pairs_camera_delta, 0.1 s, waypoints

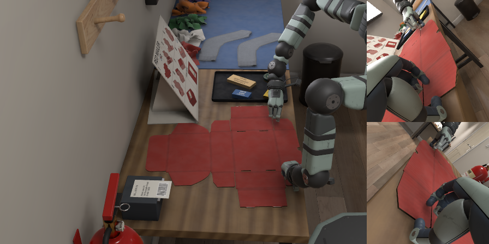R 352 -4 1919, 3 94 34, -21 34 -92, 14, tips 14 20 92, 15 56 91, 5 36 63, -8 34 55. L 346 190 1637, 5 65 76, 15 75 -65, 14, tips 14 -20 92, 14 -56 91, 5 -37 63, -9 -34 55. Base. Camera 1105, -5 -82 -57

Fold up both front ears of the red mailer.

R: position x=+1 y=+0 z=-6 rotation rx=-7.1 ry=+0.6 rz=-0.2 grip=-3 thumb thumb_x=+2 thumb_y=+4 thumb_z=-1 index index_x=+0 index_y=+0 index_z=+0 middle middle_x=+0 middle_y=+0 middle_z=+0 ring ring_x=+0 ring_y=+0 ring_z=+0 | L: position x=+1 y=-6 z=+1 rotation rx=+7.1 ry=+0.0 rz=-0.6 grip=-2 thumb thumb_x=+1 thumb_y=-3 thumb_z=-1 index index_x=+0 index_y=+0 index_z=+0 middle middle_x=+0 middle_y=+0 middle_z=+0 ring ring_x=+1 ring_y=+0 ring_z=+0 | base forward=+1 left=+0 turn_left=+0.1
